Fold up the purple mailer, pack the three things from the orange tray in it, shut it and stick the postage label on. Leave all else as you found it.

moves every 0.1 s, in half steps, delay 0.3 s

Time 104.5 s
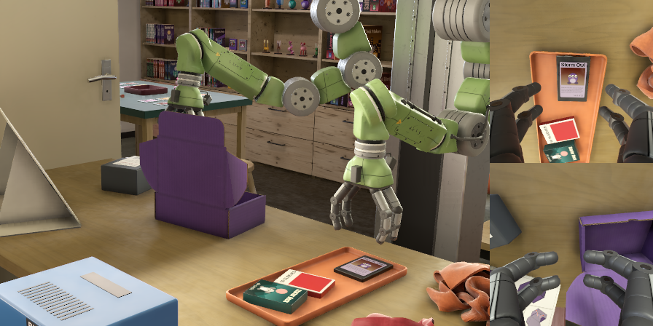C514 R457586661488598483580499439030t518477630i518523630m482523631r482477630e535555675 L561605554500600500570500429087t518555647i518452647m482451647r482548647e620564600

hold
Lm500499500
hold
hold
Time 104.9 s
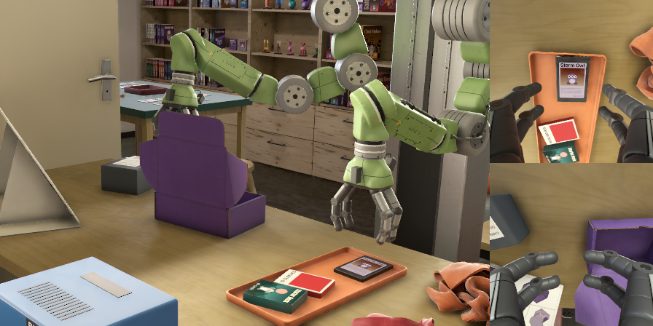C514 R455586665488598483581499442030t518477630i518523630m482523631r482477630e533555676 L561605554500600500570500428084t518551647i518450647m482451647r482550647e620563600

hold
R504496500
R505496502 L503496501
hold
hold
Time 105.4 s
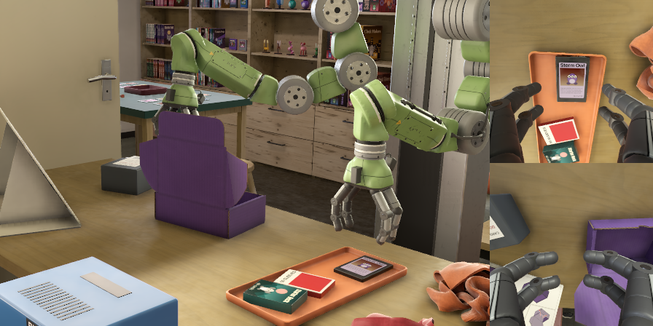C514 R455586665488598483581500442030t518477630i518523630m482523631r482477630e533555676 L561605554500600500570500428084t519550647i518450647m482450647r482550647e620563600

hold
Re502494499 L503522501i500499500m500499500r500501500
L505546502
R504500498500498500500 L505560502
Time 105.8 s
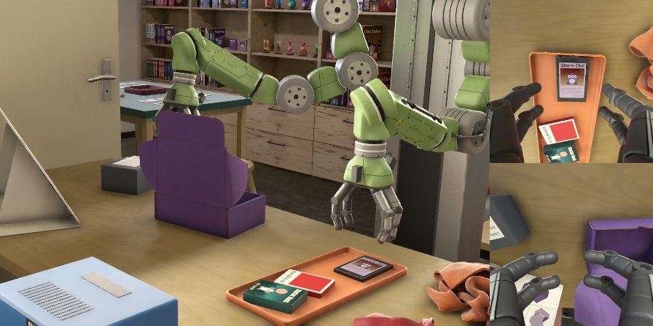C514 R455586665488598483581500442030t518477630i518523630m482523631r482477630e533555676 L561605554500600500570500428084t519550647i518450647m482450647r482550647e620563600

R503498501 L505562502501502502500
L505554502
R503498501 L505542502
L503536501
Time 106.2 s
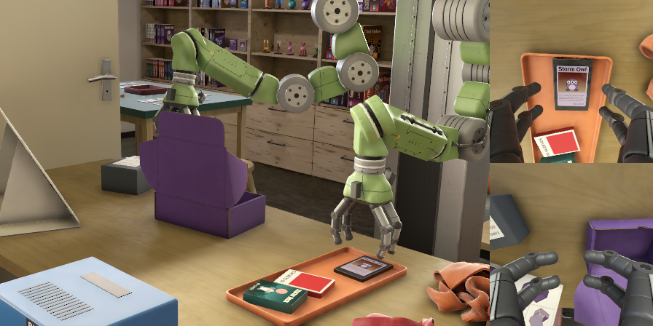C514 R455586665488598483582500442030t518477630i518523630m482523631r482477630e534554676 L561615555500600500570500428085t519550647i518449647m482449647r482551647e621567601

L503532501
L503520501
hold
L503510501
